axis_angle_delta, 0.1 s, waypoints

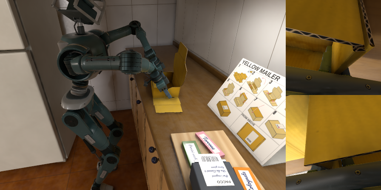R 523 -109 22, 53 1 -85, 0 100 2, 25. L 525 120 28, 50 0 -87, -1 100 0, 9. Base. Camera 368 -1049 552, 0 87 -49, 100 -1 -2

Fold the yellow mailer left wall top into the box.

right position: 0.2 -0.2 4.9; rotation: -0.31 -0.94 -0.11 0.4
left position: 0.1 -0.1 -0.1; rotation: 0.79 -0.55 -0.27 0.8; gripper: 0.4
base: 0.0 0.0 0.0
